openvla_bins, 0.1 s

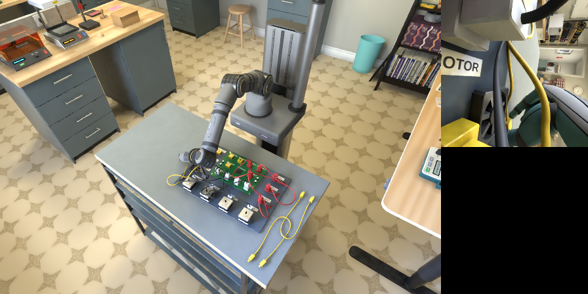R -135 44 1181, 13 -3 99, -99 -6 13, 11, tips 12 23 104, 12 56 106, 5 36 62. Base. Camera 1758, -5 -68 -73

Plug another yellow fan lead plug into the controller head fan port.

128 128 128 128 128 128 14 129 130 128 129 125 128 128 128 128 128 128 128
